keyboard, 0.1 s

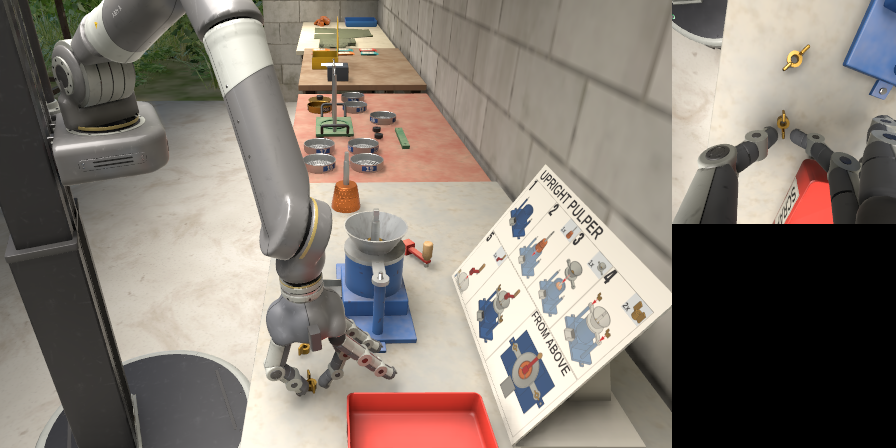R -34 591 564, 6 100 2, 96 -7 29, 15, tips 0 -20 176, 30 116 165, 0 18 178, -30 116 164. Camera 623, 0 48 88, 100 0 0

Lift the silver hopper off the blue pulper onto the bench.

> r19 w1 z26 thumb 0 -8 -1 middle 0 9 -1
